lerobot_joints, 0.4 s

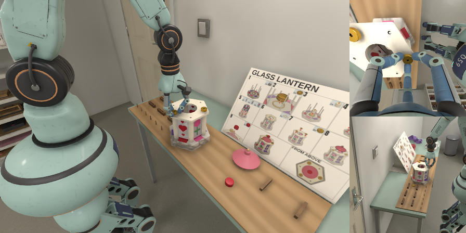R joints 17 11 135 5 27 -169, 304 -98 175, 0 0 -100, -84 54 0, 21, tips 0 -19 147, 16 9 147, -16 9 147. Torso joints 285. Base. Camera 28 -536 513, 44 69 -58, 81 -58 -7
{"j1.pos": 17.2, "j2.pos": 10.9, "j3.pos": 135.1, "j4.pos": 4.6, "j5.pos": 27.3, "j6.pos": -168.7, "grip.pos": 15, "thumb_x.pos": 0.0, "thumb_y.pos": -19.3, "thumb_z.pos": 147.2, "index_x.pos": 16.2, "index_y.pos": 9.4, "index_z.pos": 147.3, "middle_x.pos": -15.7, "middle_y.pos": 8.7, "middle_z.pos": 147.5, "t1.pos": 285.5, "forward.pos": 0.0, "left.pos": 0.0, "turn_left.pos": 0.0}

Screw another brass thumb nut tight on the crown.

{"j1.pos": 17.4, "j2.pos": 10.9, "j3.pos": 135.2, "j4.pos": 4.8, "j5.pos": 27.2, "j6.pos": -150.2, "grip.pos": 2, "thumb_x.pos": 0.0, "thumb_y.pos": -4.1, "thumb_z.pos": 139.4, "index_x.pos": -1.9, "index_y.pos": -1.1, "index_z.pos": 136.0, "middle_x.pos": 3.7, "middle_y.pos": -1.7, "middle_z.pos": 135.3, "t1.pos": 285.5, "forward.pos": 0.0, "left.pos": 0.0, "turn_left.pos": 0.0}
